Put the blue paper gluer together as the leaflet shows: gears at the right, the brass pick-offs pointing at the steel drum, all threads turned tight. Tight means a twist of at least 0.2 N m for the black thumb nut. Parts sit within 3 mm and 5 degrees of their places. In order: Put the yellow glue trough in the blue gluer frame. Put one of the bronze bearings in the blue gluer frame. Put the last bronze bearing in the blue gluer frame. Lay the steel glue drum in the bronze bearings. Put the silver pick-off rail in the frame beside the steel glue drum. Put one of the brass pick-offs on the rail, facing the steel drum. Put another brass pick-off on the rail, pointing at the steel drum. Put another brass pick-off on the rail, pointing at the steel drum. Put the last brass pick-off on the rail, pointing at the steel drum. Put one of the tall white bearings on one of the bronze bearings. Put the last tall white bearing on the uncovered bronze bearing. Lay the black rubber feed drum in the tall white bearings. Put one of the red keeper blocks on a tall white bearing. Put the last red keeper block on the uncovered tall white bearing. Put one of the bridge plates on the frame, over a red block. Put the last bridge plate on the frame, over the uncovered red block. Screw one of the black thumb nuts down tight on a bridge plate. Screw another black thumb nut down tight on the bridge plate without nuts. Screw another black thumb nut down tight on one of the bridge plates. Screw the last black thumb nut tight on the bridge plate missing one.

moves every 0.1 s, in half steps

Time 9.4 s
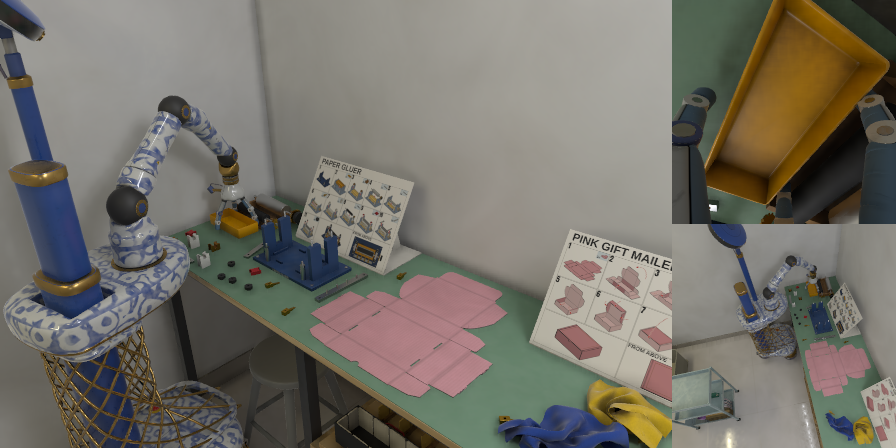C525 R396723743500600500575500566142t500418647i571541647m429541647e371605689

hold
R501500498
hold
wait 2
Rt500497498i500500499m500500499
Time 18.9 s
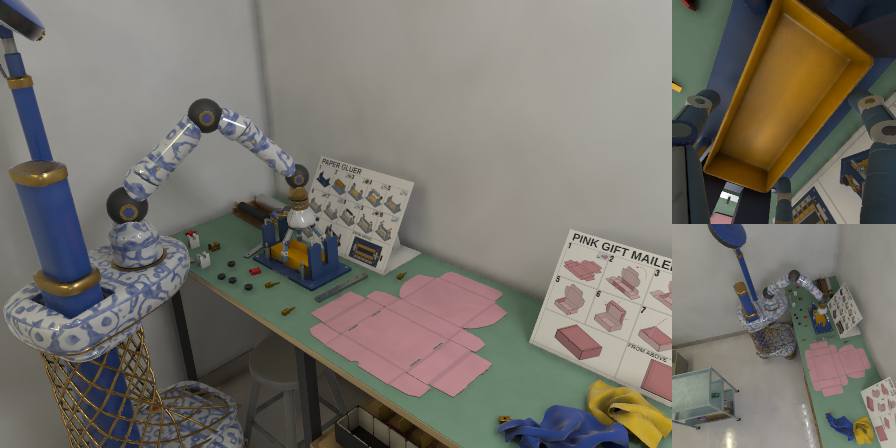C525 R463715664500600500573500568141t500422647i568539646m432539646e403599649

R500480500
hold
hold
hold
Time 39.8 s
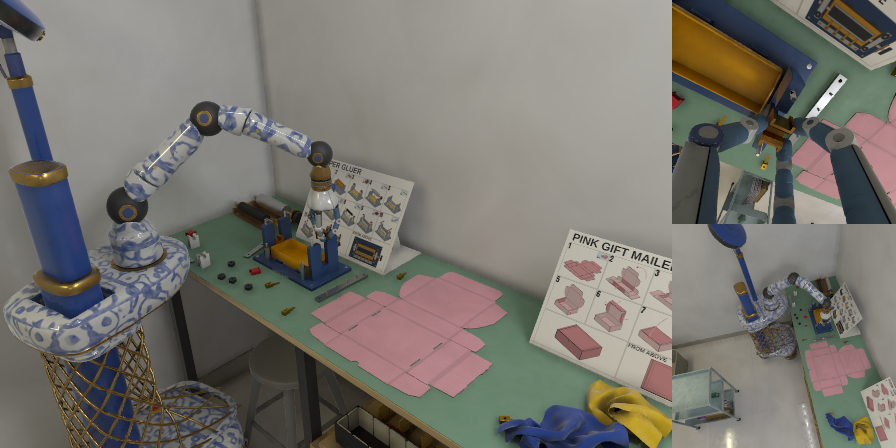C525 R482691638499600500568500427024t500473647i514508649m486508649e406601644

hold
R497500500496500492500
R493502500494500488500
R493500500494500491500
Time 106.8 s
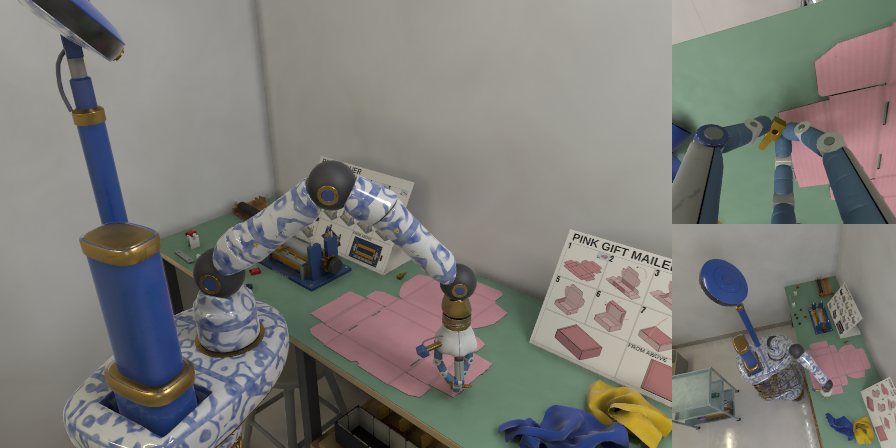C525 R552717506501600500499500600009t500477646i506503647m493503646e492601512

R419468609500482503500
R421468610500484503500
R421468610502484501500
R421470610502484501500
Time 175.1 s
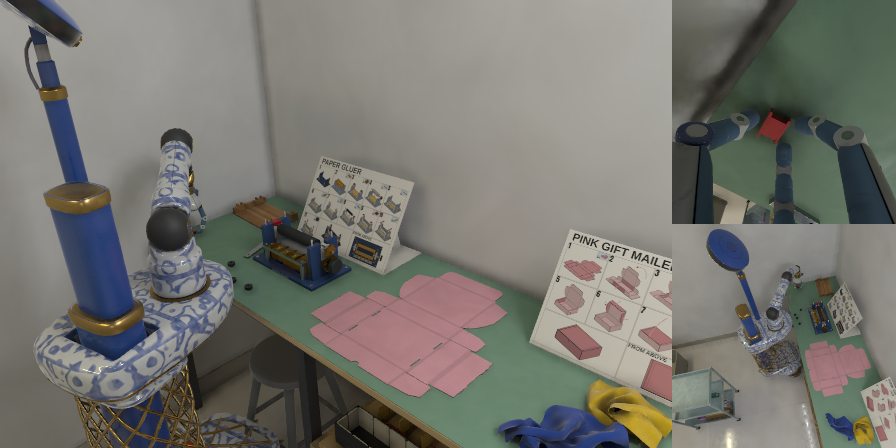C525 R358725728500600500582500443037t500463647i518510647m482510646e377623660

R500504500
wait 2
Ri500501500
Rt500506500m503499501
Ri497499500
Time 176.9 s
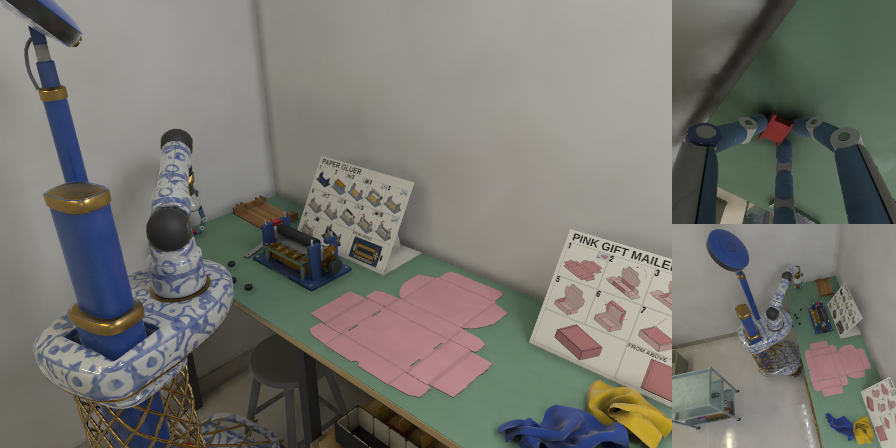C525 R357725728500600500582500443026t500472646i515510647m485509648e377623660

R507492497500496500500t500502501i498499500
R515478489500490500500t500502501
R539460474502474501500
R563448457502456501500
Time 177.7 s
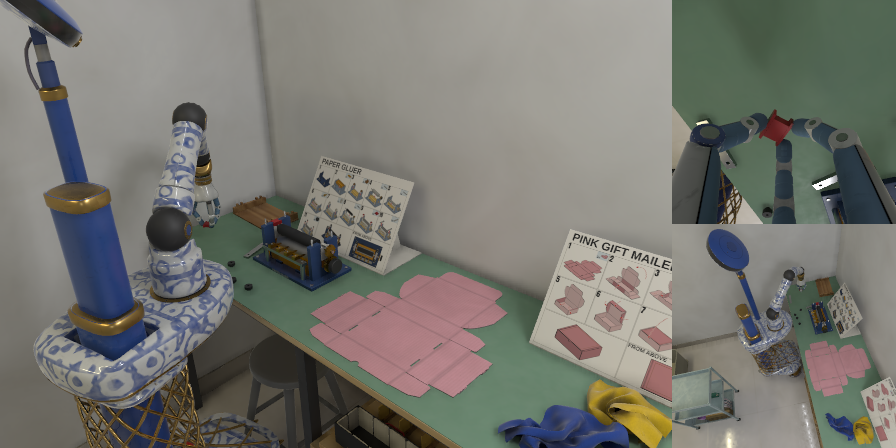C525 R378710714500600501600500491026t500472648i514510648m485509649e395600646

R605438425497428500500e575444423
R605440425497428500500
R607440427497426500500
R606440428497426500500
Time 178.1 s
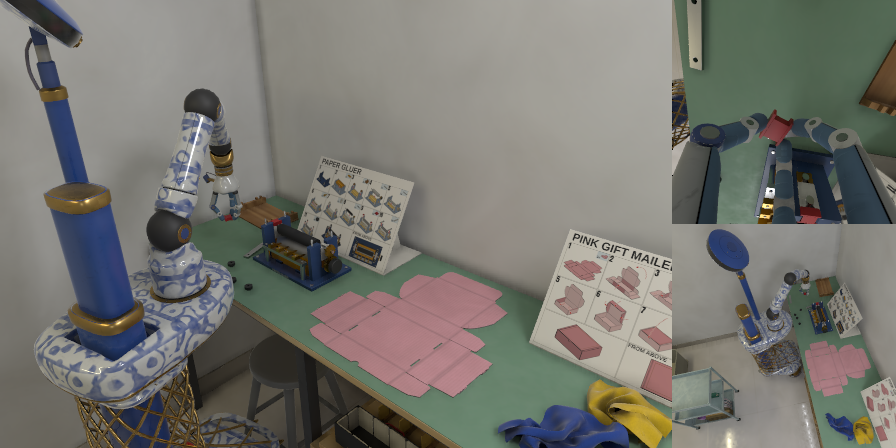C525 R404695696500600501587500549026t500472648i514510648m485509649e409588628

R607446427499426502500
R608454425499426502500
R612468423498424499500
R613482421498422499500
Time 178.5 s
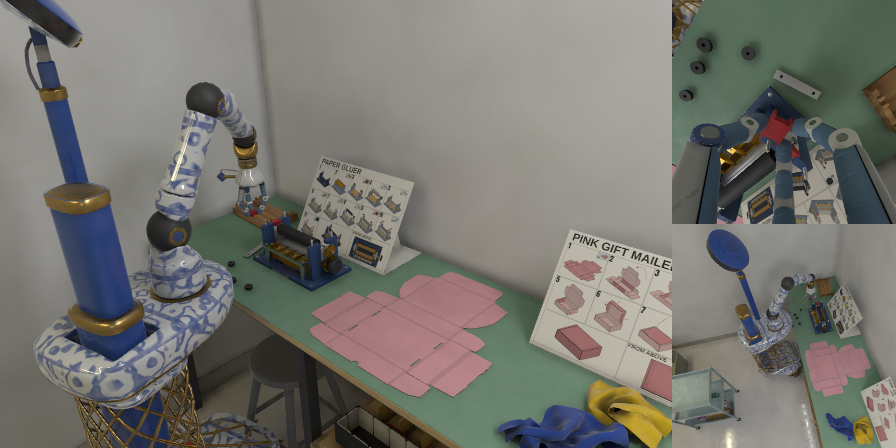C525 R427686680500600501548499588026t500472648i514510648m485509649e415581611

R616492421498422499500e539496442
R617498419498422499500
R617500419500420500500
R616500421500420500500
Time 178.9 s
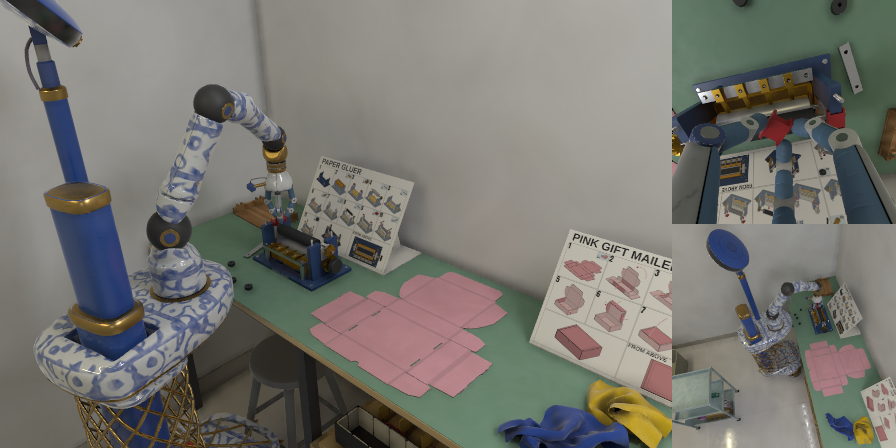C525 R451685662500600501491499600026t500472648i514510648m485509649e423581598

R614502420498422499500
R609504423498424499500
R589516438501438498500
R564528455501454498500e543528467
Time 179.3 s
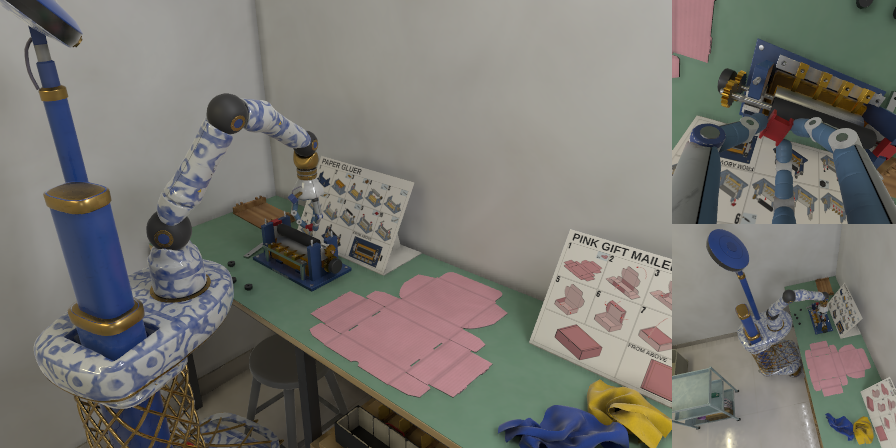C525 R474686646499600501441499581026t500472648i514510648m485509649e433585588

R535530476498474499500
R514526491498490499500
R503514500
hold
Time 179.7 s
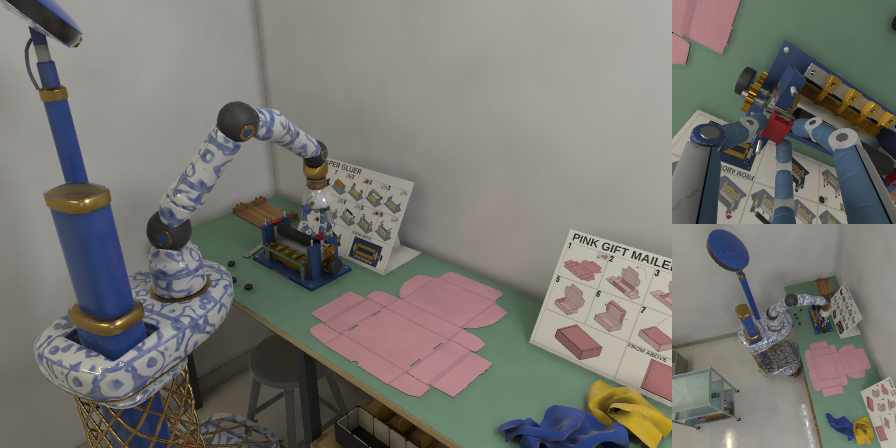C525 R478692643500600500432500573026t500472648i514510648m485509649e438589586

hold
R501500496502498497500
R500502490502496497500
R499502492
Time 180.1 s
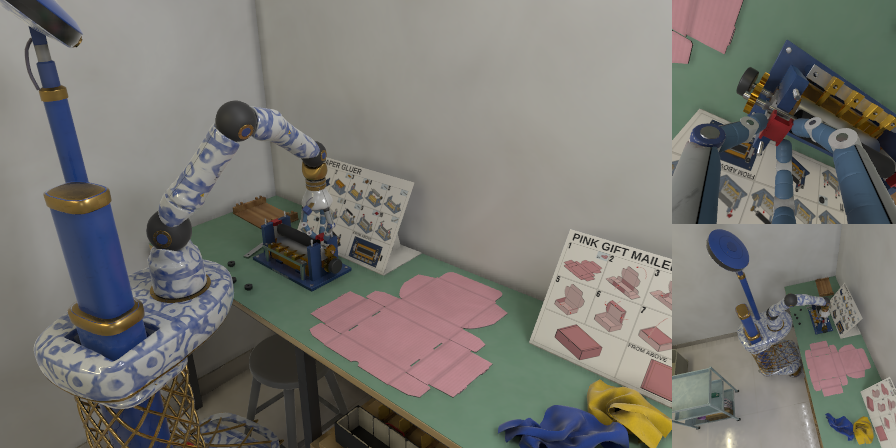C525 R479692642501600501431500572026t500472648i514510648m485509649e437588585

R500504500
R502506501
R500506500
R498510499
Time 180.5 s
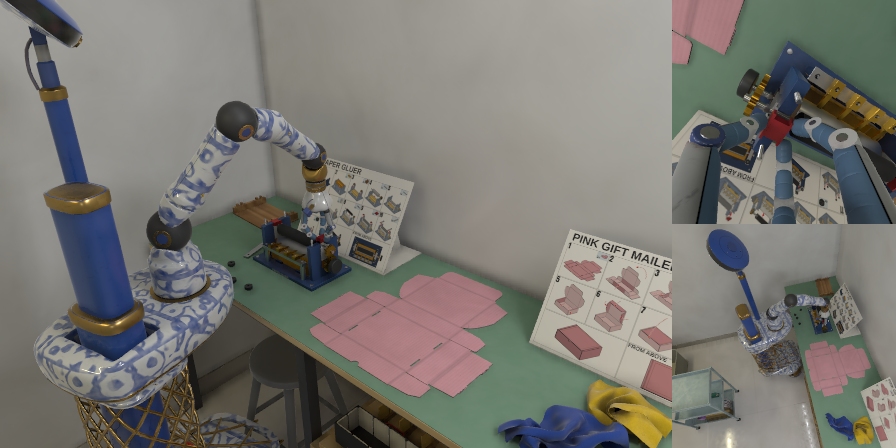C525 R479693642501600501431500572026t500472648i514510648m485509649e437588585

R500514500
R500518500
R500518500
R500510500
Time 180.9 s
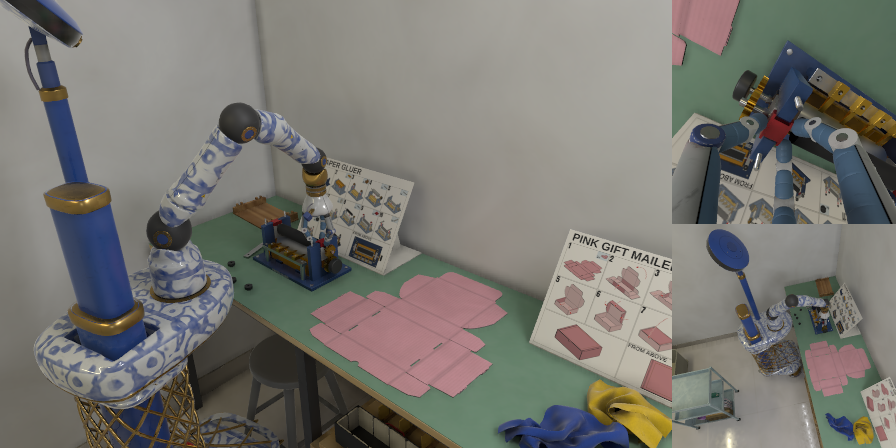C525 R479697642501600501431500572026t500472648i514510647m485509649e439590586

hold
hold
Rt500495500i503501500m497501500
Rt500496499
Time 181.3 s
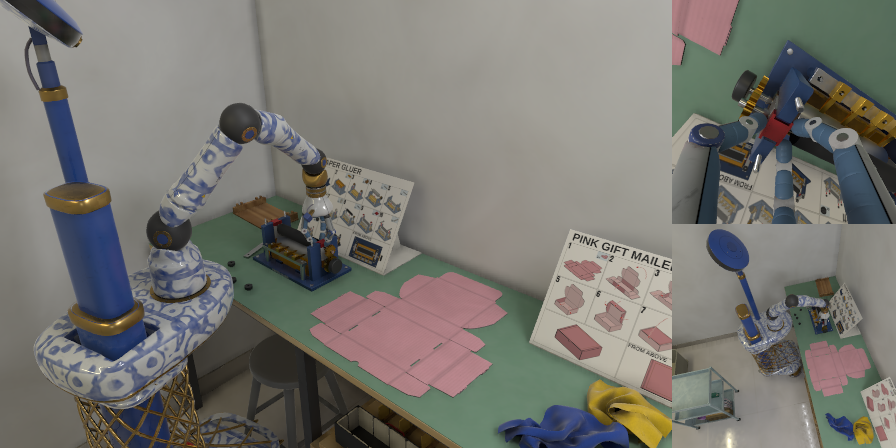C525 R479697642501600501431500572028t500470648i515510647m484509648e439590586

hold
Rt500497500i502502500m497502500
Rt500499500i502501500
hold
R500500500t500499500m499501499
Rm500500499
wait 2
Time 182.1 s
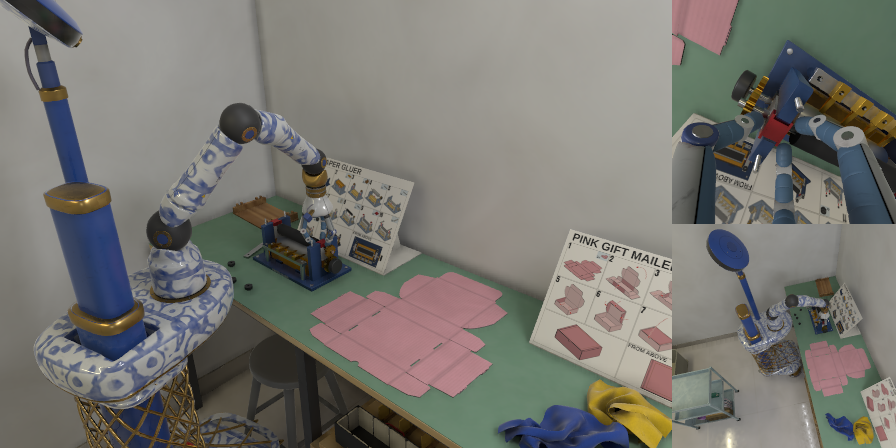C525 R479697642501600501431500572035t500468647i518511647m481511647e439590586

R500492500
R500480500
R500464500i501500499
R500456500t500501500
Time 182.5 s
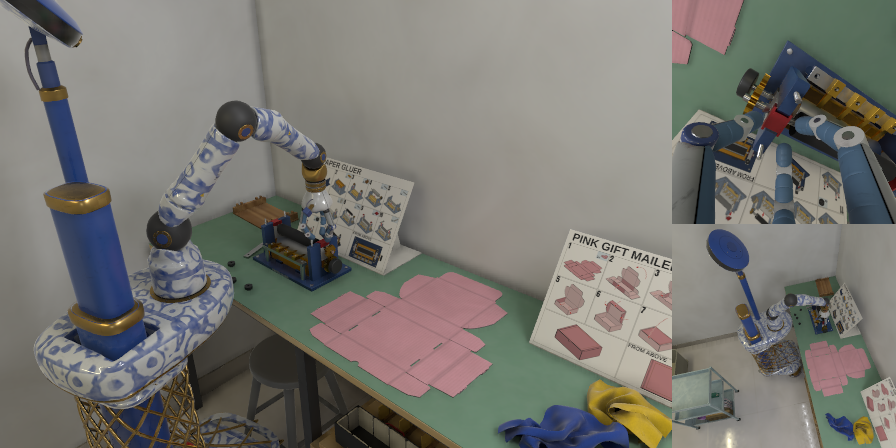C525 R479692642501600501431500572035t500467647i518511647m481511647e437588585

R500462500502500501500
R500474500i501500500m499500499
R500488500
R500496500
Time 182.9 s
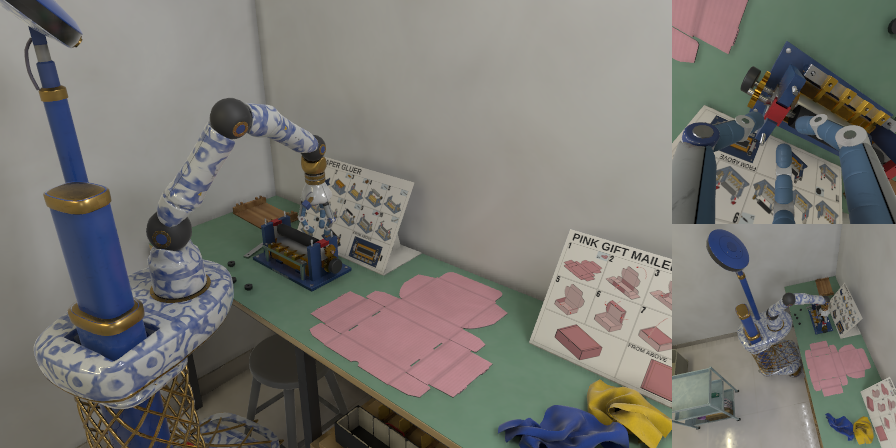C525 R479687642501600502431499572035t500468647i519511647m480511647e434586584

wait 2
Rt500497501i503502501m498502501
Rt500486504i515509505m485509505
Rt500469504i533519505m467519505
Rt500462500i543524500m458524500
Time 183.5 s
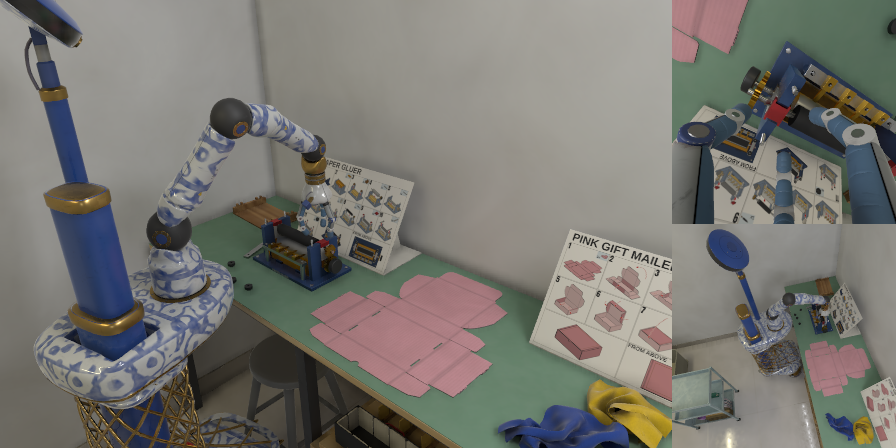C525 R478687642501600502431499572067t500453651i533520651m466519651e434586584

Rt500468496i538521495m463522495
Rt500480496i523513494
Rt500488497
hold
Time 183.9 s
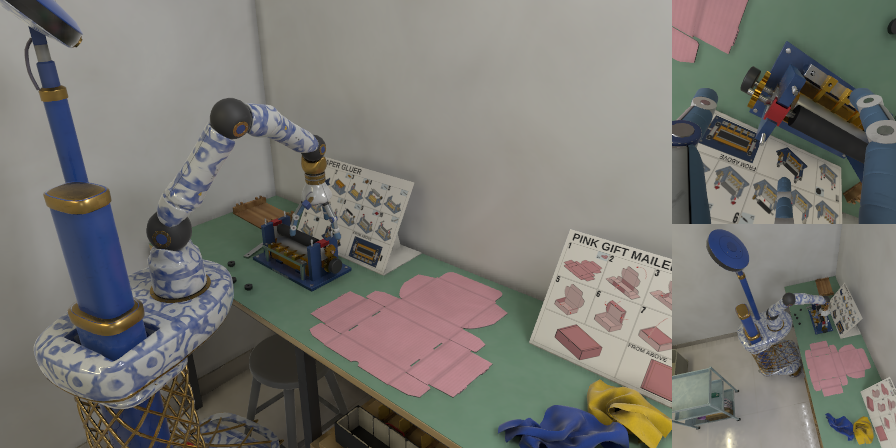C525 R478687642501600502431499572142t500418647i570540647m430541647e434586584

hold
Rm499500500
R493498507500498500500t500512500i495497500m505497500
R479496519t500514500i490494500m510494500
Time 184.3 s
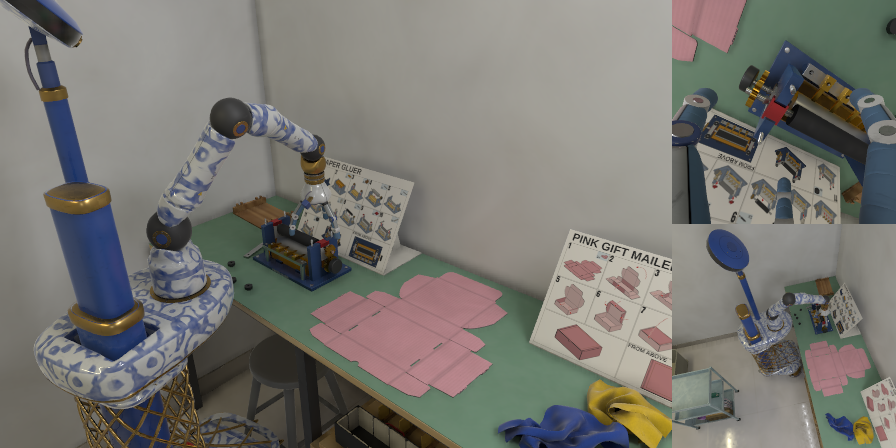C525 R477687643501600502430499571139t500424647i567539647m432539647e434586584

R456492537498494499500t500512500i490494500m510494500
R431490559498490499500t500508500i490495500m509494500
R412494575500488500500t500506500i490495500m509494500
R403496580500488500500t500505500i490495500m510494500e489498539
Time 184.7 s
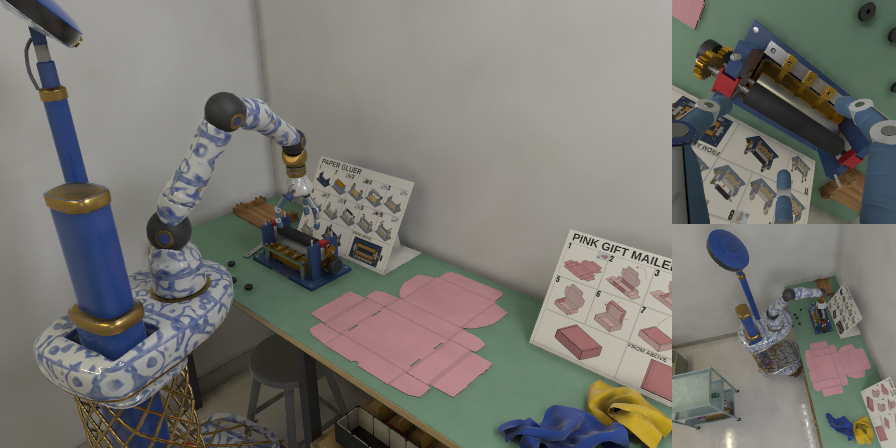C525 R462685656502600501425501566111t500435647i554532647m445532647e430584591

R400498584499488502500t500505500i490494500m510495500e493502544
R400500584499488502500t500506500i490494500m510495500e493506551
R399500585500486500500t500507500i490494500m510494500
R400500584502486501500t500508500i490494499m510494500
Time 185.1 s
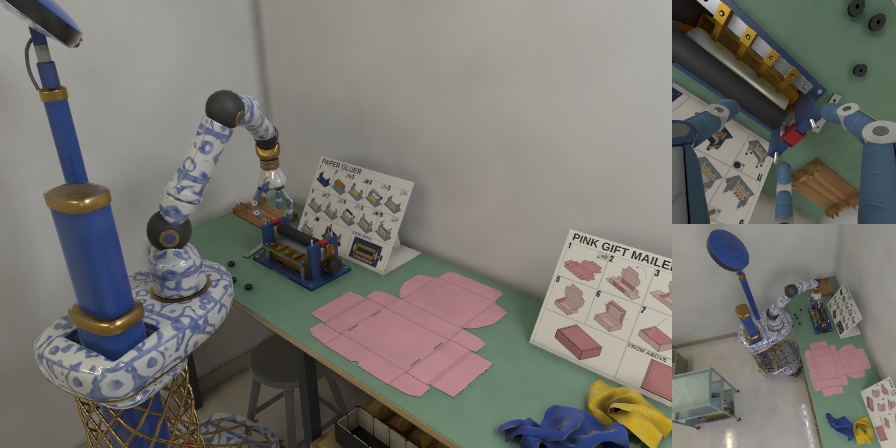C525 R440685675502600500419501559088t500443647i543525647m457525647e428585602

R400502584500486503500t500508500i490494494m510494495
R402504582499488502500t500509500i490494490m510494491
R413514573500490500500t500508500i489494487m510494487
R432530557502490501500t500510496i496498494m504498494
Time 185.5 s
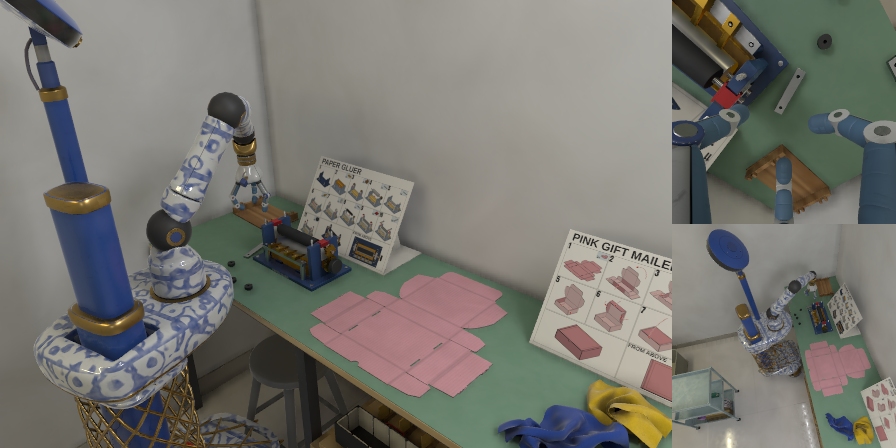C525 R421688691501600499414501552061t500453647i529517635m470517636e426590617

R456548537t500512491i497498495m504498494
R480566518t500512488i499499498
R492574504t500511492i497498498m503498498e518532530
R498578499501498498500t500511498i489494494m510494494
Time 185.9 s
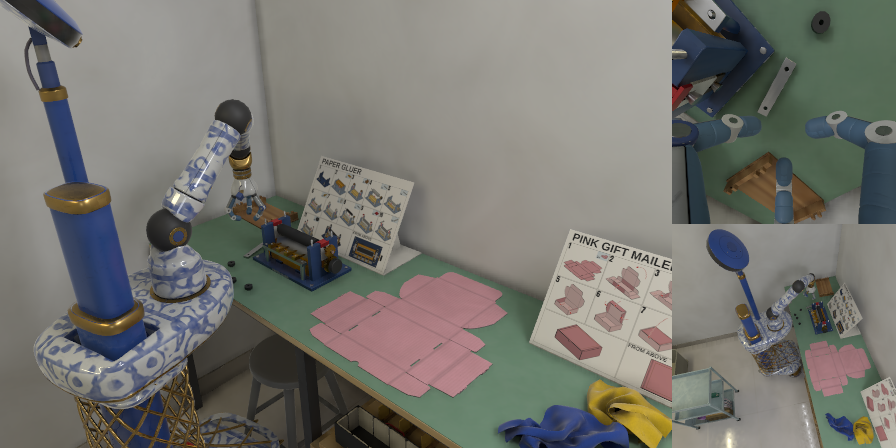C525 R416702695501600500413501550046t500468635i526515633m473516633e428596626

R501576498t500498501i499500500m501500500
R501572498t500499497i502501501
R501560498t500498497
R501542498
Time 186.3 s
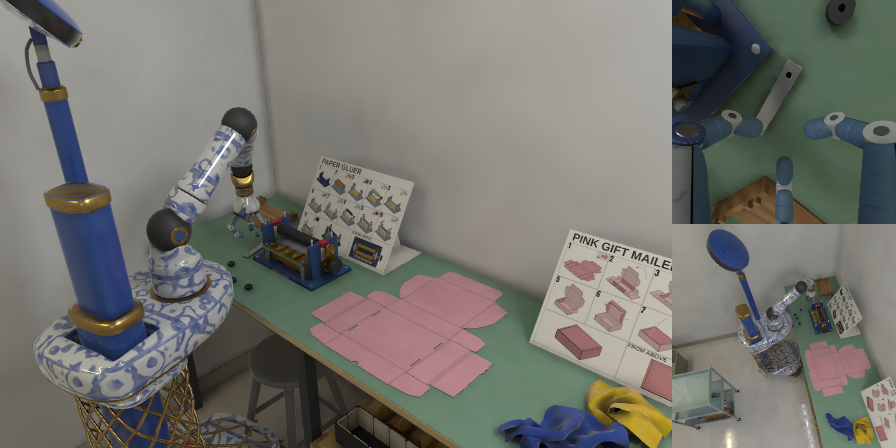C525 R416716695501600500413501549045t500469633i526515632m474515633e430603633

R501524498t500500499m499500500
hold
hold
hold
R503504502
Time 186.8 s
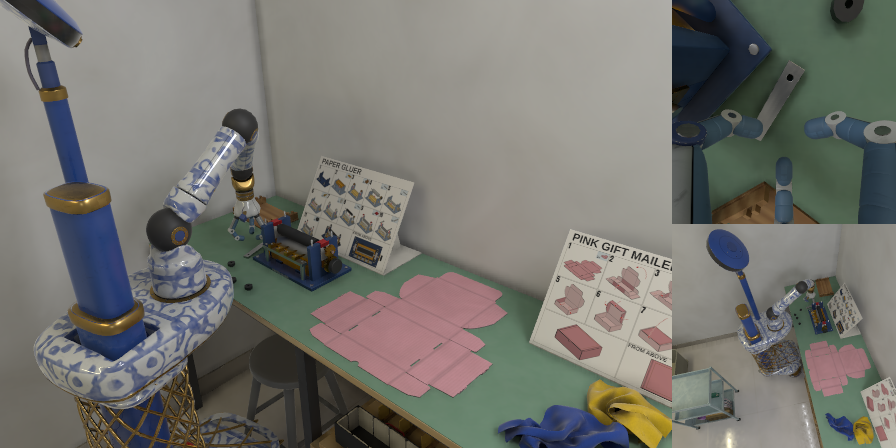C525 R417718695501600500413501549045t500469633i526515633m474515633e430605634

R508512503500502503500
R510518500
R511524495
R506526495
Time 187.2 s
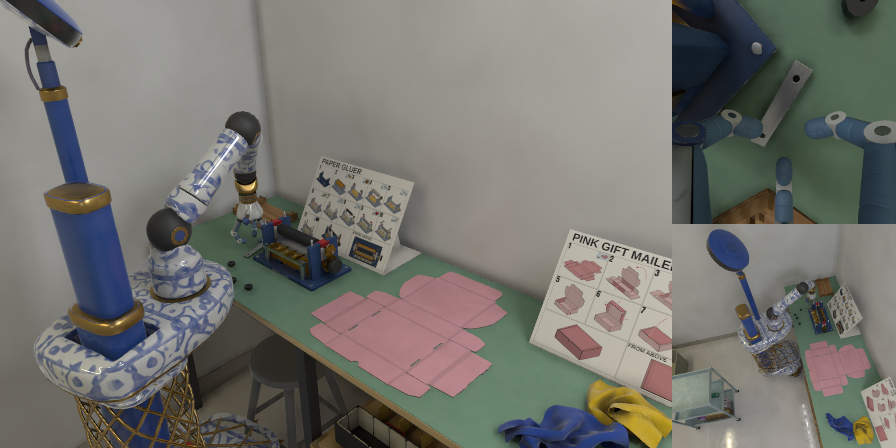C525 R418722695500600500413500550045t500469633i526515633m474515633e432607635

R505526496
R504524498
R501524498
R500518500
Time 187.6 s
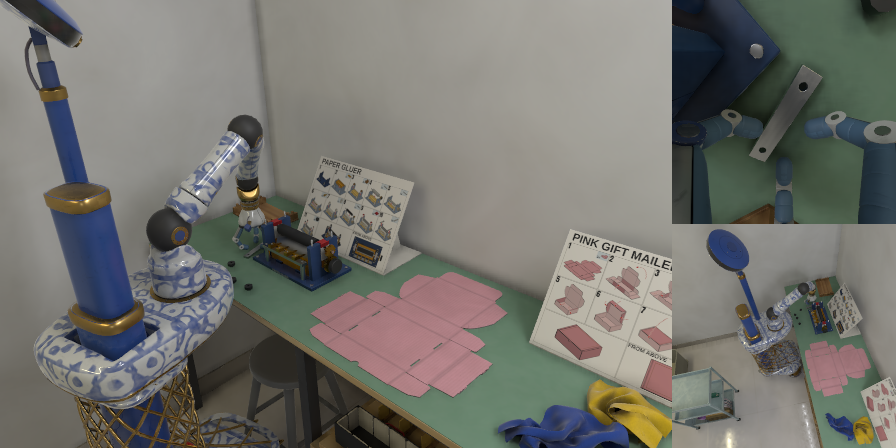C525 R419728694500600500413500550045t500469633i526515633m474515633e433610636

R500512500
R500506500
hold
hold
Rt500504500i496498500m504498500
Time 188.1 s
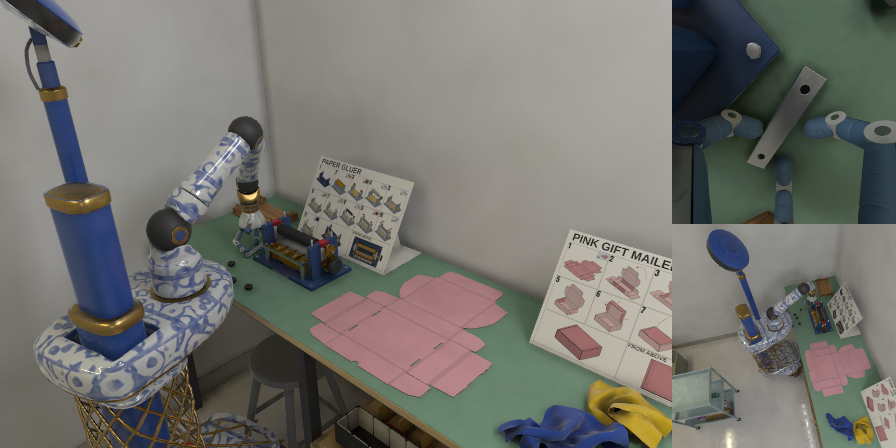C525 R419729694500600500413500550045t500469633i526515633m474515632e433611637

hold
Ri496497500m504498500
Rt500505500i496497500m504497500
Rt500505500i496497500m504497500
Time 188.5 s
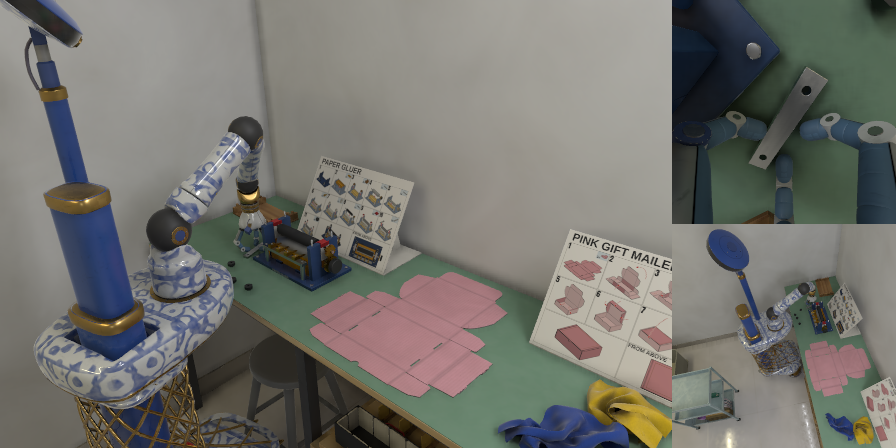C525 R419729694500600500413500550036t500473633i522512633m478513632e433611637

Ri496498500m504498500
Rt500503500i496498500m504498500
Rt500498500i496498500m504498500
R500502500i496498500m504497500
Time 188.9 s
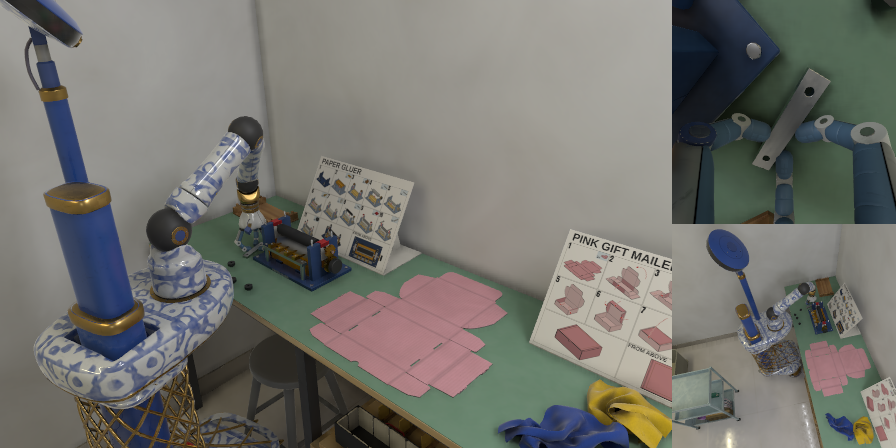C525 R419729694500600500413500550027t500477633i518510633m482511633e433611637

Ri501500500m504497500
Ri501501500m504497500
Ri502501500m504497500
Rm504497500
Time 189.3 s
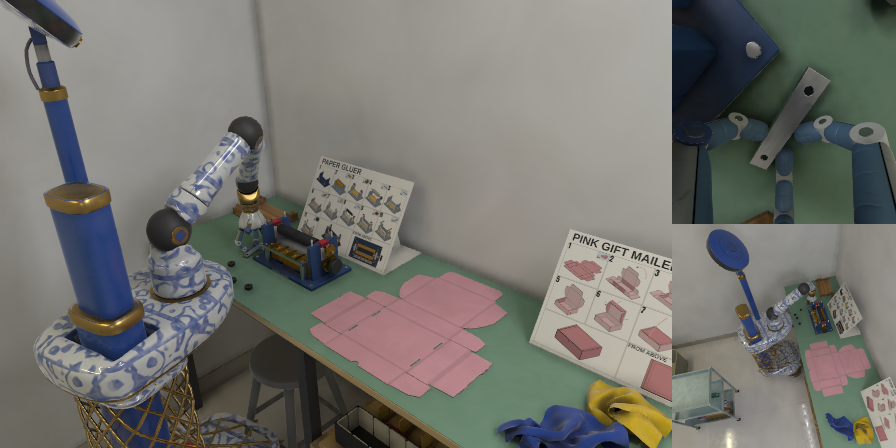C525 R419729695500600500413500550026t500474633i517510633m486509633e433611637

Rm504497500
Rt500503499i498499499m501499499
Rt500506498i495497497m503498497
hold
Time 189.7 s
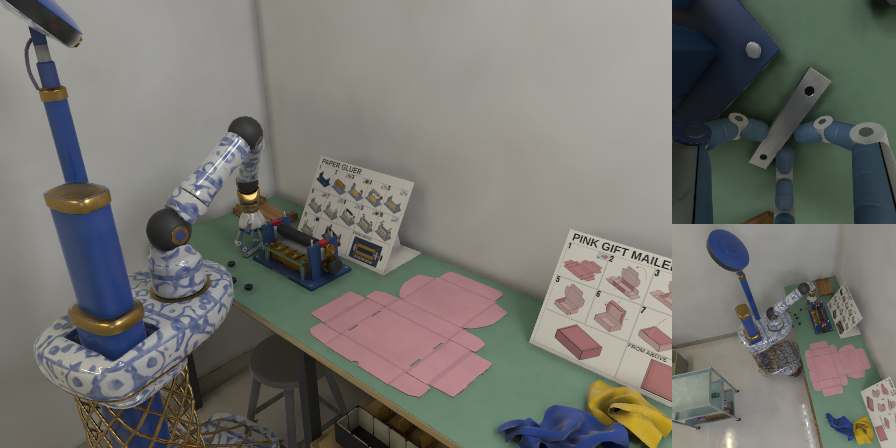C525 R419730694500600500413500550023t500475632i516509632m488508632e433611637

R498502499i496498498m504496497
Ri498498499
hold
Rt500504499
R500494500
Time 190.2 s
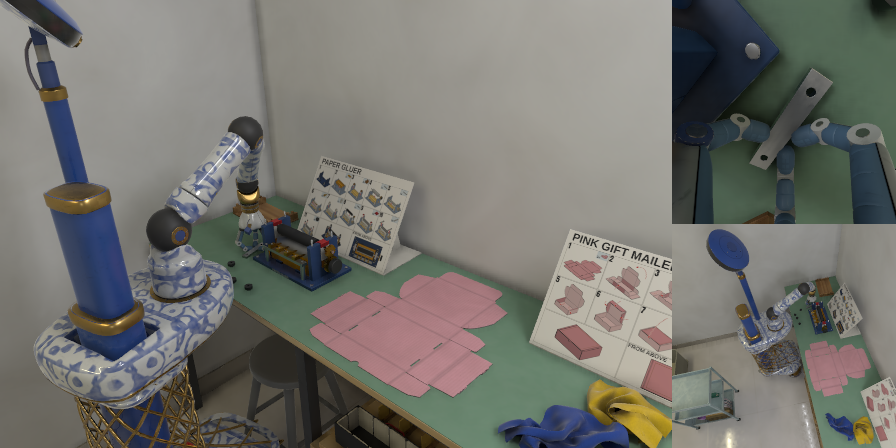C525 R419730694500600500413500550020t500476632i514509631m489508632e432611637

R500484500
R500464500
R500442500i500498500m502495498
R500426500
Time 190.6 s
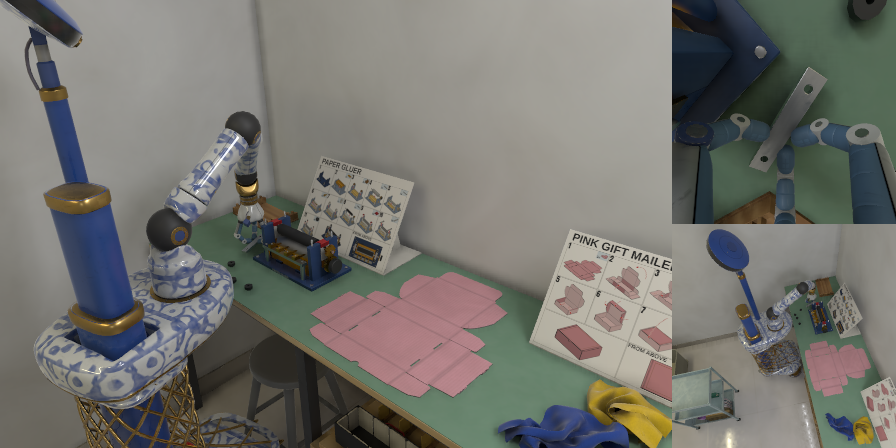C525 R419720694500600501413500550020t500476633i513509631m489508632e432607634

R500420500
R506416499
R511412498500504500500
R527412493500510500500
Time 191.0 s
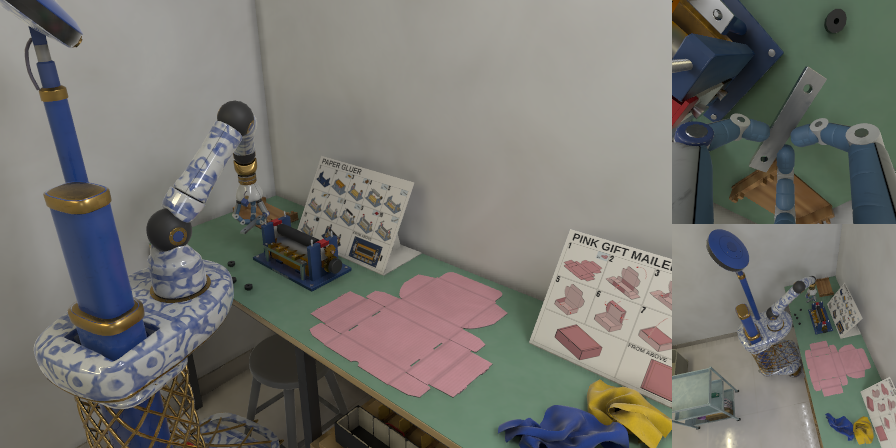C525 R421702694500600501415500552019t500476633i513509631m489508632e429597626

R552416483499520502500t500505498i500499500m501494498
R575434475499528502500
R590462471499532502500e519490460
R580488474497530500500e521502474
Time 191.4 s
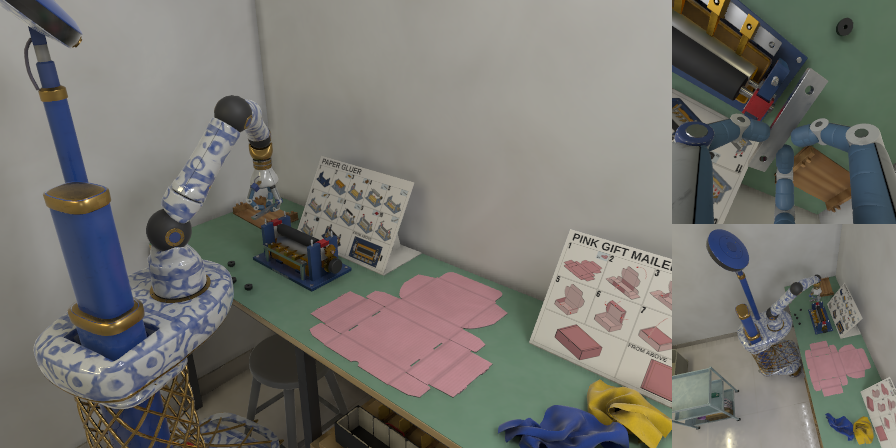C525 R437690688500600501427499568020t500476633i513509631m489508633e430592616

R556504481498522499500
R529506491
R510504497500504500500
hold
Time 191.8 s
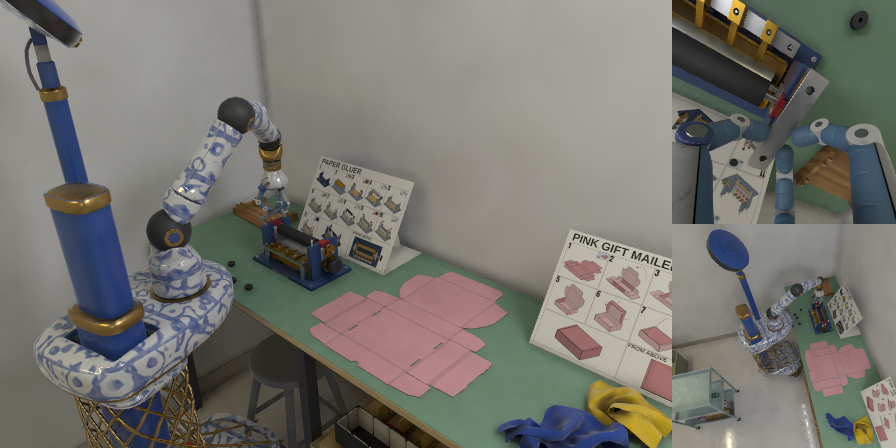C525 R442691686500600500433499574020t500476633i513509631m489508633e432592614

hold
Rt500505497i501498500m502495497
R500500500498496506500
R500502500499490519500
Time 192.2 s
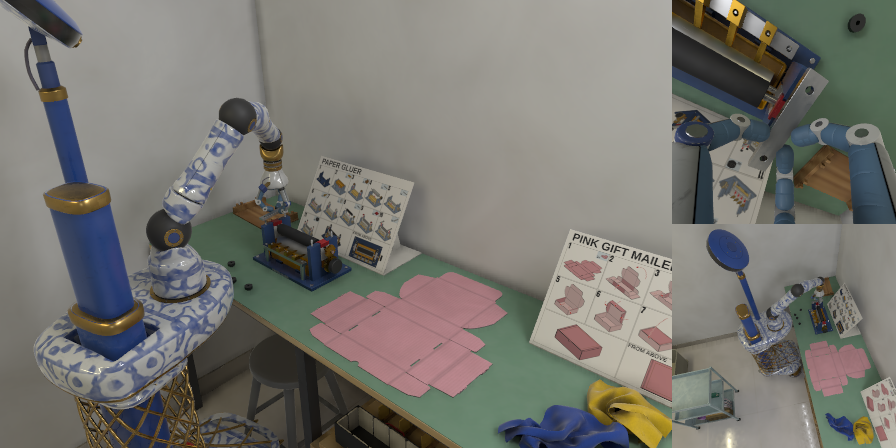C525 R442691686496600500431498572020t500476633i514509632m489508633e433593614

R500504500499490522500
R501508498
R500510500
R500510500
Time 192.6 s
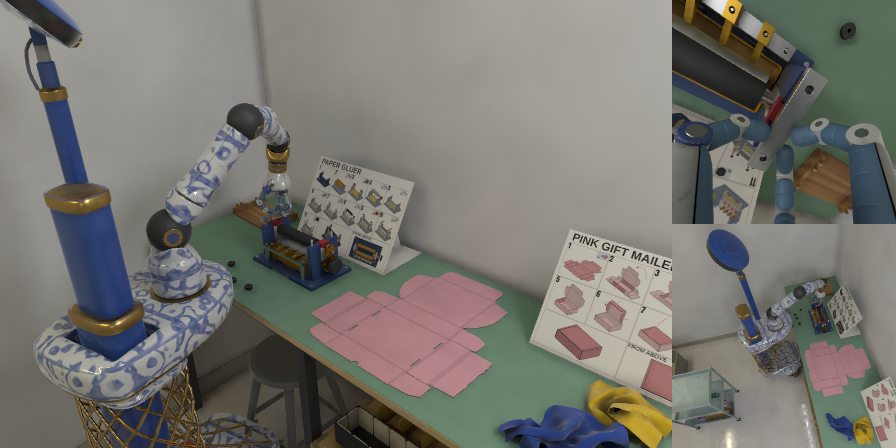C525 R442693686489599499429493570020t500476633i514509632m489508632e438597614

R501508498
R498508499
R500510500
R500510500
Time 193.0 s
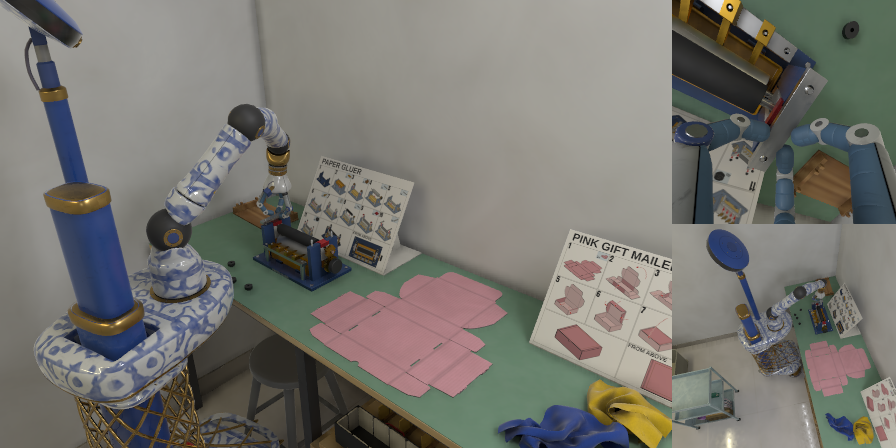C525 R442695686489599499429493570020t500476633i514509632m489508632e438597615

R500510500
R500510500
R500510500
R500508500
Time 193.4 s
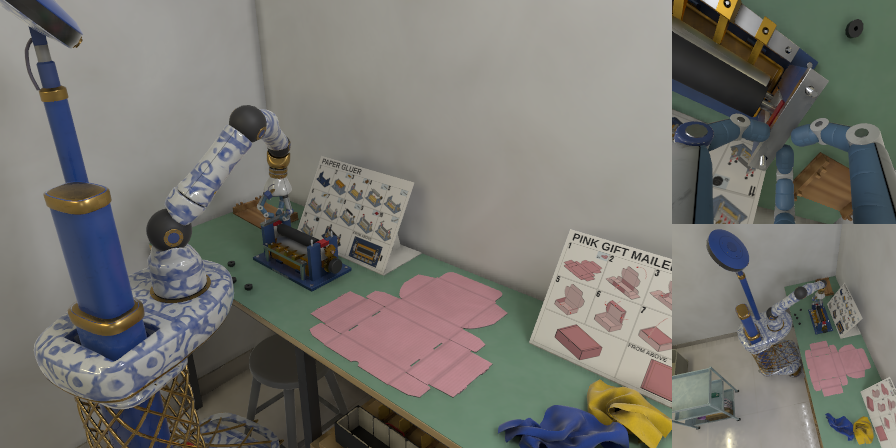C525 R442698686489599499429493570020t500476633i514509631m489508633e439598615

R500506500
hold
Ri502498501
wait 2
R500504500t500502499i501499500m501497499
Rt500499500i499500500m500499500
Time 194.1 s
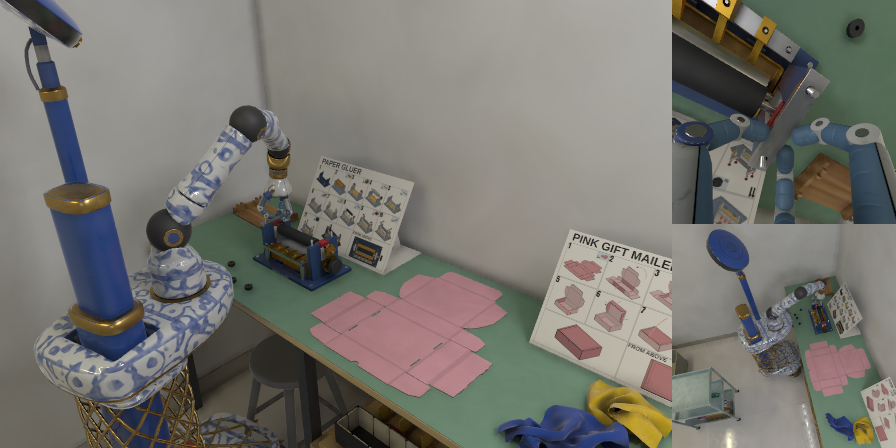C525 R442698686489599499429493570020t500476632i514509632m489508632e439599616

Ri501500500m499500500
Rt500498500i502501500m498501500
Rt500497501i503501500m497501500
Rt500496501i503502500m497501500
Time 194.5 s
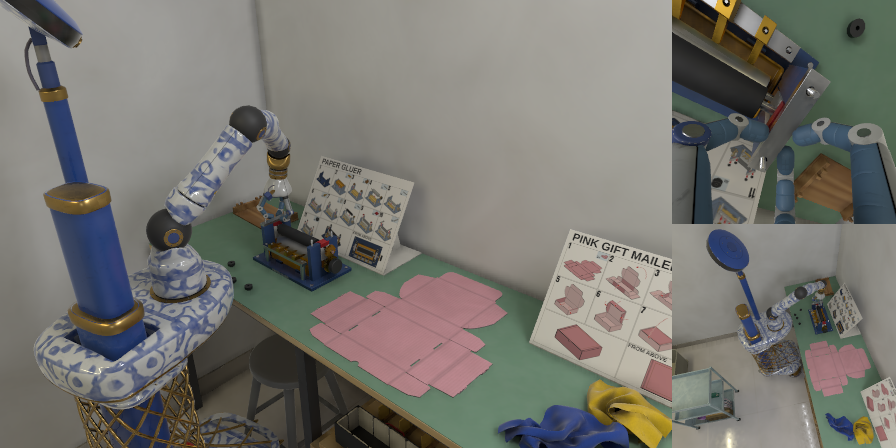C525 R442698686489599499429493570022t500475631i515510631m488509632e439599616

Rt500491502i510505501m487506500
Rt500488503i510505501m486507500
Rt500489504m489505500
Rt500499500
